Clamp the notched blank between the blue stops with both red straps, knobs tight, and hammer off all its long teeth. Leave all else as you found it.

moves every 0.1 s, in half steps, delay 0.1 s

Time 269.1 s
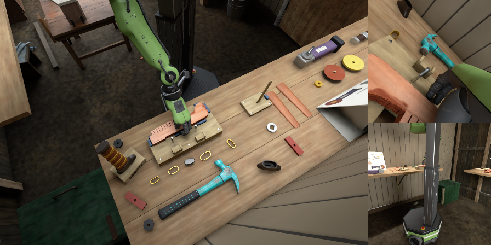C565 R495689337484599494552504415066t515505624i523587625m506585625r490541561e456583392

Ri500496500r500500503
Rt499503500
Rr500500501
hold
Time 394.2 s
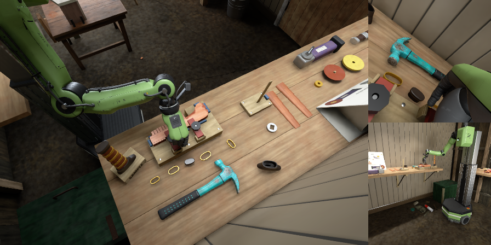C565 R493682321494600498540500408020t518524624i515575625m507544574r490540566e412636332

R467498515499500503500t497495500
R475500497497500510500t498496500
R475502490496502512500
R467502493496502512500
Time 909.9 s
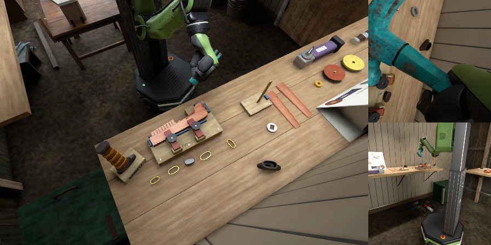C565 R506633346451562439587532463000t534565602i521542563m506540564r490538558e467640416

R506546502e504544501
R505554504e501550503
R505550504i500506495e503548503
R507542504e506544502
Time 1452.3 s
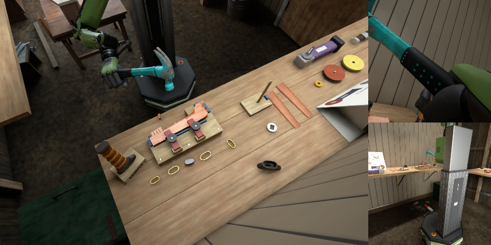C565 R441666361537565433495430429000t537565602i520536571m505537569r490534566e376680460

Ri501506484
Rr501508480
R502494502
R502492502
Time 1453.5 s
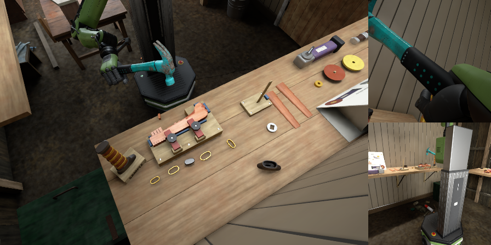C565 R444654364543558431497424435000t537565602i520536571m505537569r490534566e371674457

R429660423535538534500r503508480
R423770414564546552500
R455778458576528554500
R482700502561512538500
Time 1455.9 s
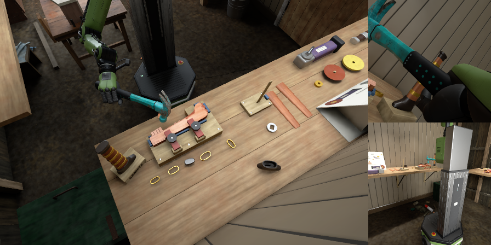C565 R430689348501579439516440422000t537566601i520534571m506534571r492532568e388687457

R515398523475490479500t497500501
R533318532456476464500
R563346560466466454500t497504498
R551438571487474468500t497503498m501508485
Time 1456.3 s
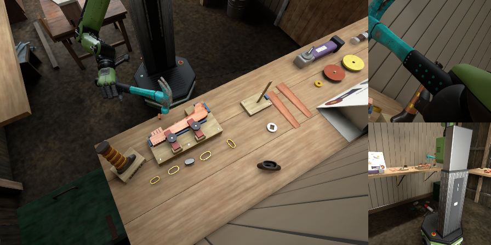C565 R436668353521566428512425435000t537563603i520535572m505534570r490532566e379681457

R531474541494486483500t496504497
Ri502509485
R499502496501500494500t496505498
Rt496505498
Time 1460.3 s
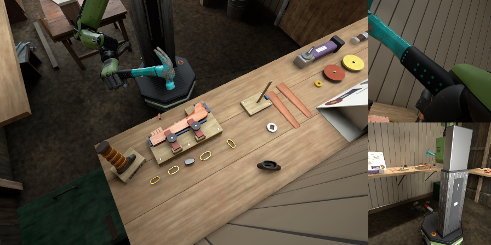C565 R442665361537564433496429430000t536565602i520538571m505537569r490535567e375680459

R514390520481490486500
R463540461511520514500
R420706408548546543500
R425790422571542559500m500504483
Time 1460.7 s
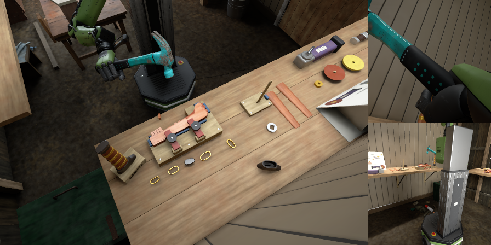C565 R435671355523571433496432427000t536565602i520537571m506537569r490535566e379682457

R453774469577522556500
R489598506530504518500
R507410515478494484500i500504481r499508478
R520310510454486467500t496511493r499507479
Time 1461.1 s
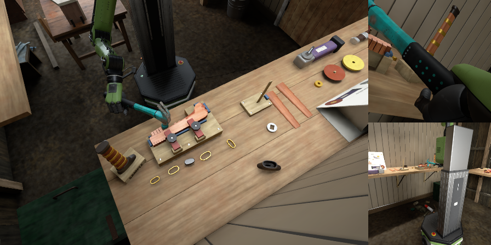C565 R429695353506585448499448415000t537564602i519535573m505535570r490533566e387688459

R566296542452476445500r500508480
R572344571463474438500i503512474
R539404549479482455500i503513477m502511479
Rt497507495i503509481m502508482r501510480
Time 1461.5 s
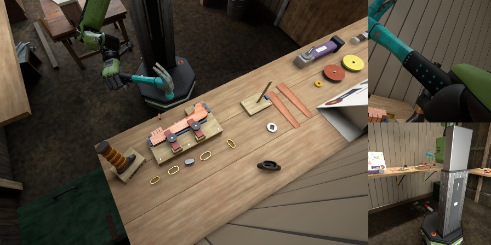C565 R441666364534566433496430429000t537569599i519533570m505534570r490532566e377681460

Rm502508483
Rt497506496
R503482504i503510482
R503472504t497505497e504484497
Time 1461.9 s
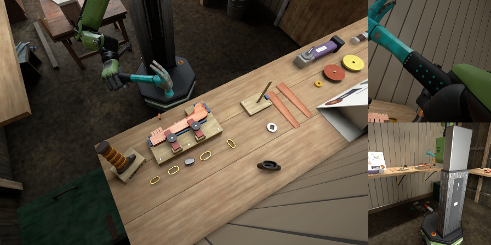C565 R441667360535566433494430428000t537569599i519532570m506534570r490532566e377681459

R502462498e504468497
R501450496t497504498e503458495
R502436500t497503498i503510483m501508484r502510480e503454493
R502438502499500494500t496503499e503452493
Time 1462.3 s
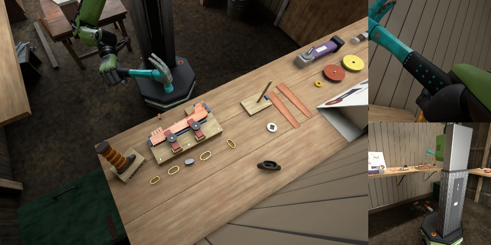C565 R441658361535565433494430429000t538568599i519532571m506534570r490532566e377673459

R502442500t496502499e501454496
R499450496e502454498
R500448498t496502499i503510484e502454498
R502454500t496502500m501509484e502458500
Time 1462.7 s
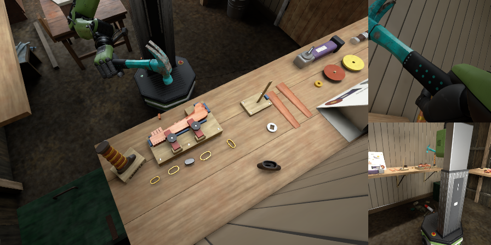C565 R441648361535565433494430429000t537567600i519533571m506534570r491532566e377663459

R502468500t496501500e502468502
Rt497500501e504486501
Rt497499501i502510485
Rt498499501
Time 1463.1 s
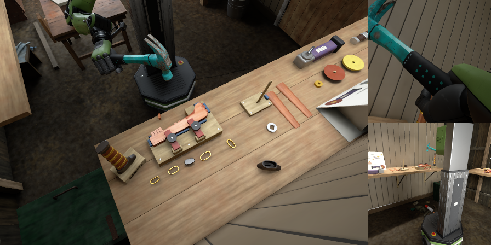C565 R441645361535566433494430428000t538566601i519533571m506534571r491532566e377660459

Rm501508485
R502490502i503511486
B500500503
B500500514
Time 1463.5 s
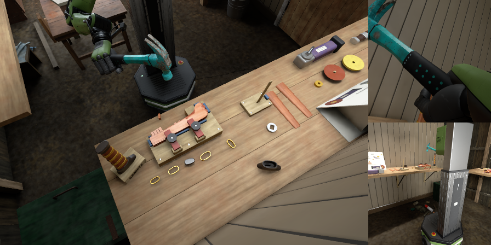C565 R442645361536565433494430429000t538566601i519533571m506534571r491532566e377660459

B500500531
R506492499i502511487 B500500549
B500500561
R506492499497500494500 B500500568
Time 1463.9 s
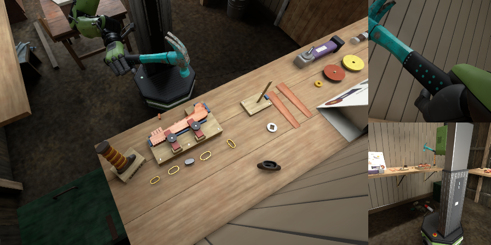C565 R463645360544565438503430428000t538566601i519533571m506534571r491532566e387660450

R504492500 B500500570
B500500567
Ri502511488 B500500559
Rm500509485 B500500547
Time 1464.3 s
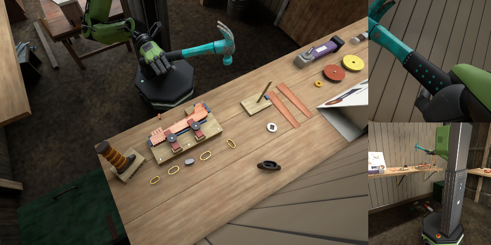C565 R495645364555565448517430430000t538566601i519533571m506534571r491532566e404660438

R498490500499500494500 B500500531
B500500515
R496492499i503511488
Rm501508485
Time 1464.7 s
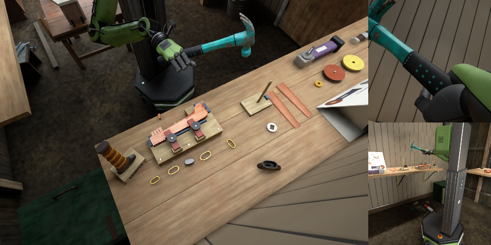C565 R505645367558565451522430432000t538566601i519534571m505535571r491532566e408660435

hold
hold
R502492500501502494500i502512489
hold
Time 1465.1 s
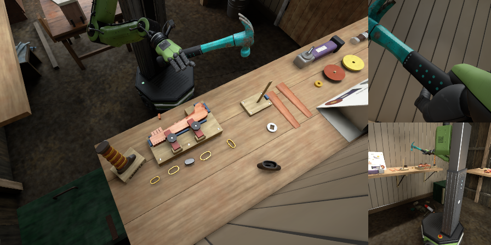C565 R504645367558565451521430432000t538566601i520534571m505535571r491532566e408659435

hold
R502492500501500494500
hold
Rt497500500
R501496504498500500500i502509487
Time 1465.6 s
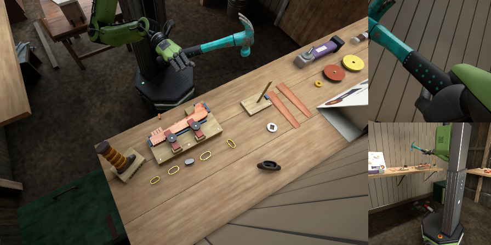C565 R504645367558565451521430432000t537565601i520536572m506535571r491532566e408660435

R505496505492500509500t497501500
R511496504484500520500t496501500
R519494505479500529500
R521494506477500537500t496501500
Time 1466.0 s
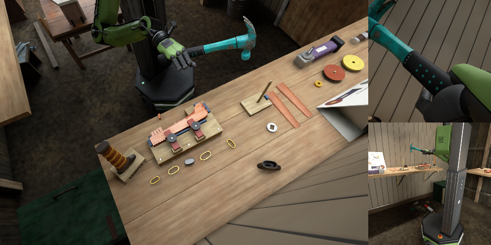C565 R505645367549568446530428438000t536564602i520536572m506535571r491532566e411662436

R521494506477498539500t496502500i502509486
R522496504479496539500
R522500502481496539500i502508486
R522500500482494542500
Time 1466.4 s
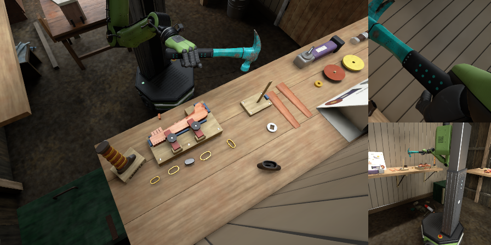C565 R509646367525570433557434452000t535564603i520536572m506535571r491532566e429669438

R525502498482492542500t498502499
R531502499482488542500t499502499
R535500500483486540500i502508485
R539494499483484540500
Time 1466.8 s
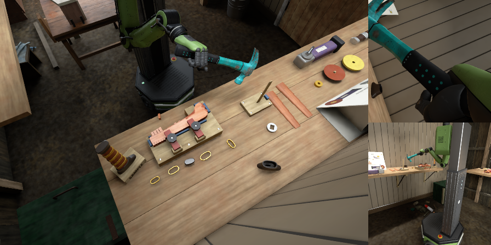C565 R514646365506565424581452466000t536564603i520536572m506535571r491532566e442671440

R543490497483482540500
R550488495483480540500
R556484492485478540500
R561482486487478540500
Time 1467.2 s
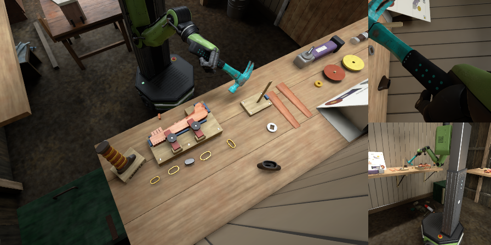C565 R521645362497555417595475480000t536564603i520536572m506535571r491532566e453669440

R564484483489476539500r500510480
R565490477489476539500m500508485e577458487
R565494475491474539500e576460483
R567502477493472541500i501508485
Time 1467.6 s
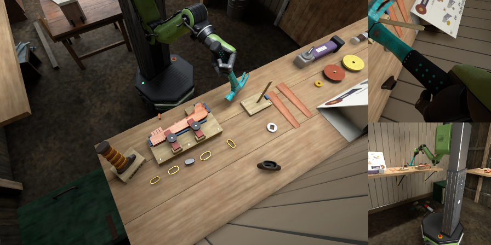C565 R533642356494544411600506497000t536564603i520536572m506535571r491532566e468661437

R567500477493470539500
R562506484494472535500i501508484e555452489
R550504493495474528500e544468490
R535506498498482520500
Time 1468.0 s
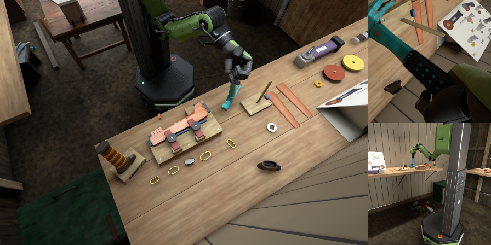C565 R546644350500536407591538514000t536564603i519536572m506535571r491532566e482651434

R520496502501490508500
Rt497503498i502508484
R503496509504498499500
R503494507504498501500
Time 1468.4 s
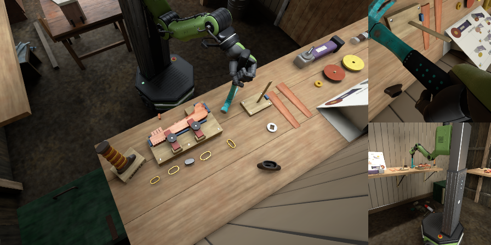C565 R548644350502535406589542517000t536564602i520536572m506535571r491532566e484650433

Rt498502500
R503496505504498501500t498501500
Rr499510480
R501496506
R501498506t498502499
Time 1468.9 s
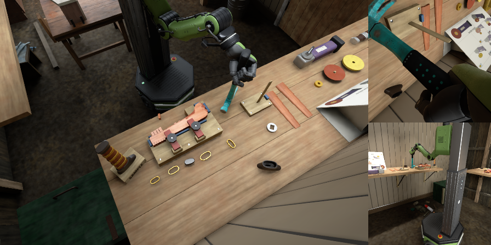C565 R549644350502535406589543518000t536564603i520536572m506535571r491532566e484650433

R501498506504498501500i502507483
hold
R503496505504500501500
hold
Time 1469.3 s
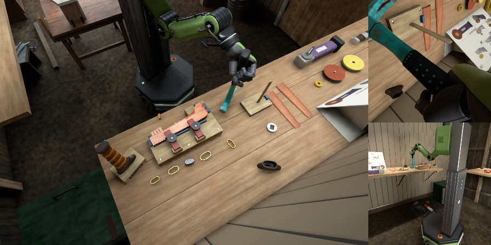C565 R548644350502535406588544518000t536564603i520535572m506535571r491532566e484650433

hold
R501510504502498500500
R501524504
R501528504
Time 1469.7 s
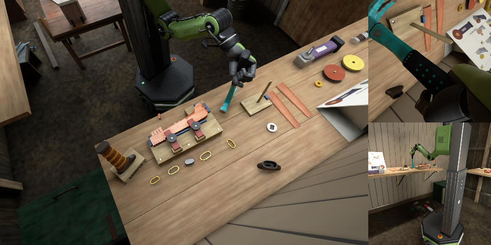C565 R549647350502535406588544518000t536564603i520535572m506535571r491532566e484651434

R503520505m500508485
R503514505
R503508505
hold
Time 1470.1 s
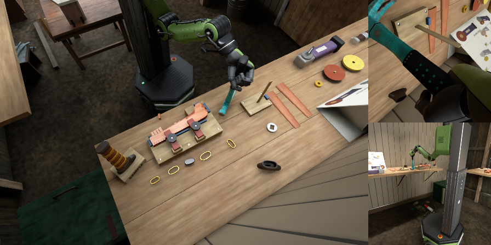C565 R549651349502535406588544518000t536564603i520535572m505535571r491532566e483652435

hold
hold
R501498506i501507483
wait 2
R503496505
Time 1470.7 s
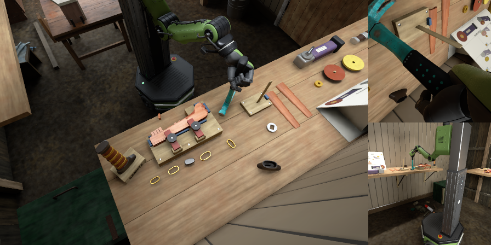C565 R549652350502535406588544518000t536564603i519535572m505535571r491532566e482653435

Rr498510480
hold
hold
R501498504
R501500504
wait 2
R503502505498498500500t498500501i501502499m500503496r500505493
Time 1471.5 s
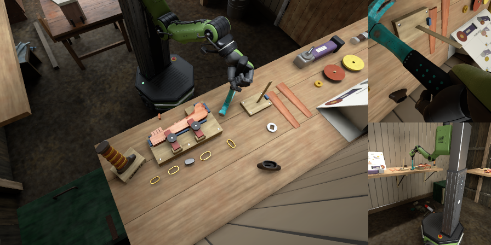C565 R549652350502535406588544518000t536564603i519535572m505535571r491532566e483652435

Rt499489510i501501519m500503507r500502500
R502504502502500500500t491461523i502520546m500516535r499503519
R500504500t485443520i504556551m499545550r498525547
Rt487443509i504568530m499565541r497564551
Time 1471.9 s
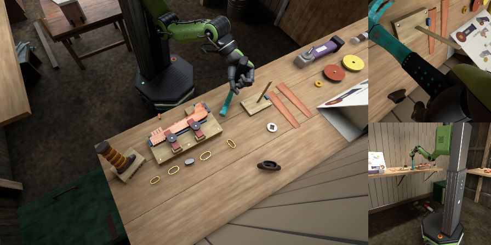C565 R549652350502535406588544519011t529528625i522557620m505551608r490536591e483653435

R498500500t488463499i499545506m499547518r498564532
Rt491480496i498519496
Ri498506498m500512499r500515498
Rr500509498
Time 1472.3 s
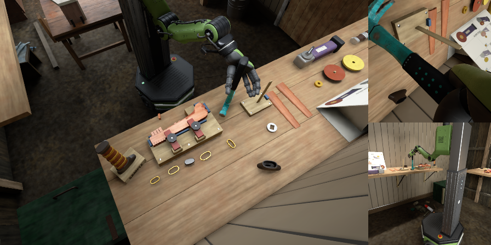C565 R549652350502535406588544518094t516491624i521602626m504598626r488599623e483653435

hold
Rt500499500r500504499
hold
hold
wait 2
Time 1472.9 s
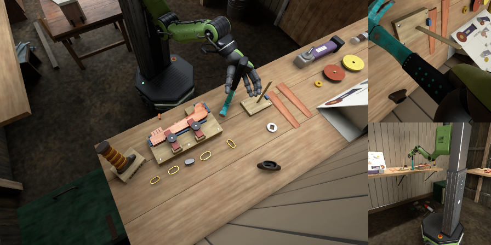C565 R549652350502535406588544518096t515488623i521604625m504607625r487607621e483653435

hold
hold
hold
hold
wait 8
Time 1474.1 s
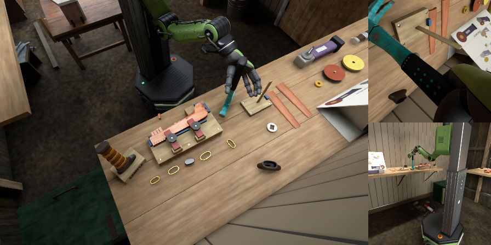C565 R549652350502535406588544518096t515488623i521604625m504607625r487607621e483653435

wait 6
R500496510498498500500
R500492522498498498500
R498490532499496496500
R497486538497496493500
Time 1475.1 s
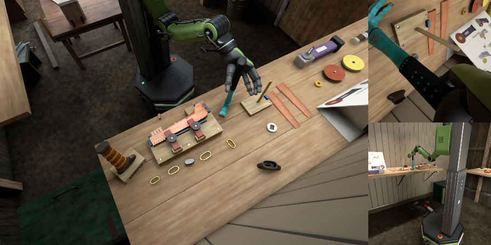C565 R549651353504534406588543519096t515488623i521604625m504607625r487607621e482655437

R492480547495496491500
R486476556494496489500
R482476566492496486500
R482478570491494484500
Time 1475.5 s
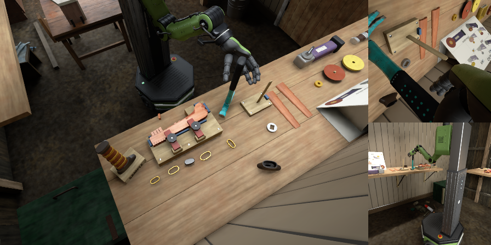C565 R547646364509530405590538521096t515488623i521604625m504607625r487607621e480662445

R484482566490494486500
R488486555492494488500
R492492531
R496498509498500498500
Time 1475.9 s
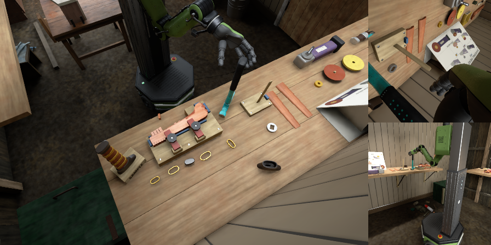C565 R545643376515524404593531522096t515488623i521604625m504607625r487607621e477668452

hold
hold
R502500500500500500500
R502498500
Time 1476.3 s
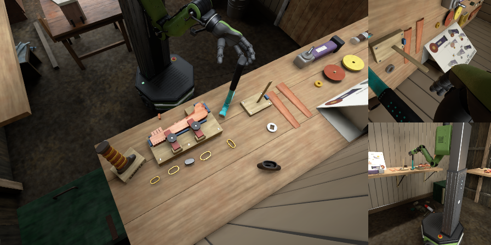C565 R544643377516523404593530523096t515488623i521604625m504607625r487607621e477669454

R500498498
R501500496
hold
hold
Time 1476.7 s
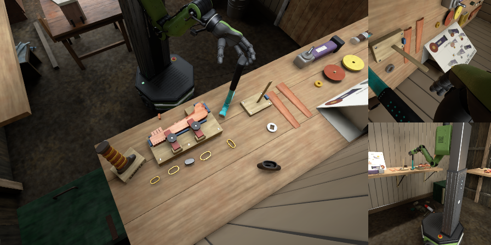C565 R545643376516523404593530522096t515488623i521604625m504607625r487607621e477669453

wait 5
Rm500499500
Ri499502499m500487500r500495501
Ri497502499m500461491r500469499
Ri495502499m501444468r501440476
Rm502455454r502445455
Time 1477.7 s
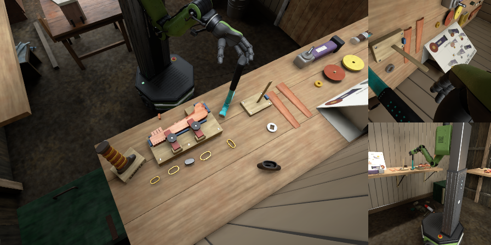C565 R545642376516523404593530522082t515488623i518604625m504565613r484569617e477668453

Ri497502499m502479462r506472452
Rm501495481r502493472
Rr500498491
Rm500500498r500499494
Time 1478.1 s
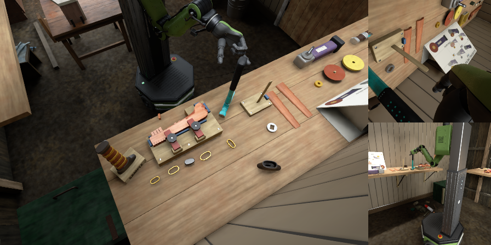C565 R545642376516523404593530522072t515488623i515606624m506543575r490540570e477668453

R489502504502502498500t500511502i500494502
R465508512507508493500t500517502i500488502
R437518513513516486500i500488501
R411530500520526481500t500509500i500489500
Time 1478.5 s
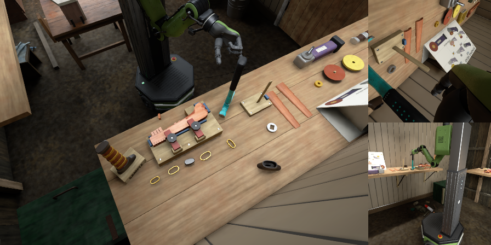C565 R538644378512527404595524519051t515503625i515594626m506544574r490540566e472671454

R400538480525534476500t500509499i500490499
R405542451525538474500t500510499i500489500
R420542425527540476500t500505500i500494500
R438540404530542477500t500509500i500490500m500500499r500500499
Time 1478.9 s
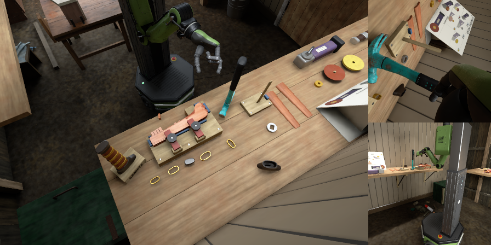C565 R518654370494543410600506495035t515513624i515582625m506544574r490540566e453674447

R454536392532544477500t500499500i500498500m500499500r500500501
R467536391536546480500t500502500i500497500m500500501r500500501
R472536395538546482500t501513498i502486498m500500499r500500499
R471538399536546482500t500501500i500499500m500501500r500500499
